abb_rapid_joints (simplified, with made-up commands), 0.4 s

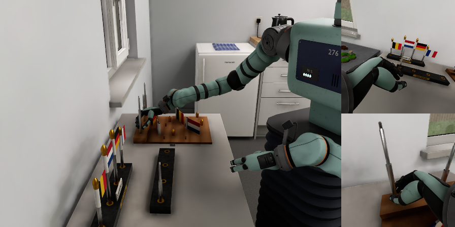R joints 0 47 2 84 46 -25 79, 501 -507 53, 64 45 -63, 58 -82 1, 14, tips 13 26 105, 20 53 105, 6 52 106. L joints 24 46 -49 129 24 -49 117, 393 33 145, 6 -82 -57, -100 -7 0, 13, tips 13 -26 105, 18 -52 105, 4 -52 105. Torso joints 272. Base. Camera 841 601 589, -37 -85 -38, -92 40 -1
T_ROB_R: MoveAbsJ [0.0,47.0,1.9,84.1,46.4,-25.3,79.0], v10, fine, tool0;
T_ROB_R: g_MoveTo 14.0;
T_ROB_R: Set_thumb [13.1,25.9,104.6];
T_ROB_R: Set_index [20.2,52.9,105.5];
T_ROB_R: Set_middle [5.7,52.1,105.6];
T_ROB_L: MoveAbsJ [23.5,46.3,-48.7,128.7,24.4,-49.5,116.8], v10, fine, tool0;
T_ROB_L: g_MoveTo 12.8;
T_ROB_L: Set_thumb [12.9,-26.4,104.5];
T_ROB_L: Set_index [17.7,-51.7,104.8];
T_ROB_L: Set_middle [3.5,-51.9,105.2];
Set_torso [272.3];
Set_base [0.0,0.0,0.0];

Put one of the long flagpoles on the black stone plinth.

T_ROB_R: g_MoveTo 0.0;
T_ROB_R: Set_thumb [12.2,27.9,104.7];
T_ROB_R: Set_index [20.3,43.7,105.6];
T_ROB_R: Set_middle [5.8,48.0,105.9];
T_ROB_L: g_MoveTo 13.0;
T_ROB_L: Set_thumb [12.8,-26.9,104.6];
T_ROB_L: Set_index [17.7,-52.1,104.6];
T_ROB_L: Set_middle [3.5,-52.1,105.3];
